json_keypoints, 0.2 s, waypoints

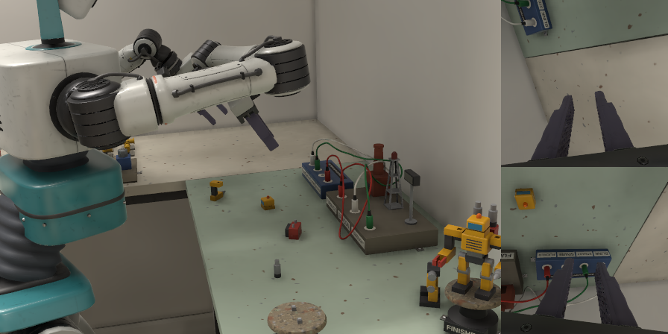R 532 -38 938, 58 1 -82, 37 89 27, 31. L 549 209 955, 59 -22 -77, -66 41 -63, 31. Base. Camera -328 -1183 1348, 54 78 -31, 81 -59 -5
{"right": {"points": [462.5, -39.1, 1035.7, 522.7, -61.0, 931.1, 541.4, -15.7, 944.6]}, "left": {"points": [477.7, 235.6, 1047.5, 532.2, 219.3, 938.8, 565.7, 198.4, 970.5]}, "base": [0.0, 0.0, 0.000]}

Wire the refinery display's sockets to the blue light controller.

{"done": true}
